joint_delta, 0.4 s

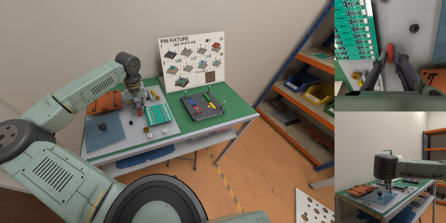R joints -60 96 81 109 82 96 126, 691 42 35, 0 0 -100, -8 100 0, 19. Torso joints 555. Base. Camera 233 -15 503, 66 -13 -74, -19 -98 0

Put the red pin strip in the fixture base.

R500497503502504497499481
